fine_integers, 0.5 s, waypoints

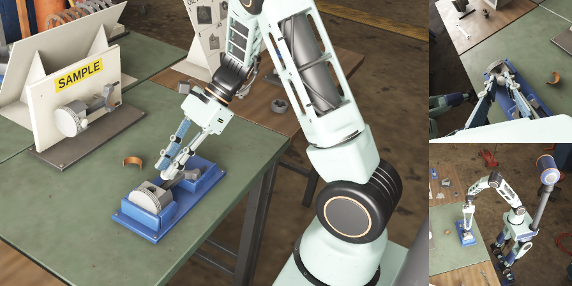R 439 -73 128, 23 59 -77, 93 -37 0, 23. Base. Camera -18 589 788, 38 -71 -59, -85 -52 9
43916,-7279,12760,-21866,-14801,-7849,2254,0,0,0

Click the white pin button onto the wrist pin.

43753,-6957,12333,-21738,-14922,-7731,13,-1,-3,0
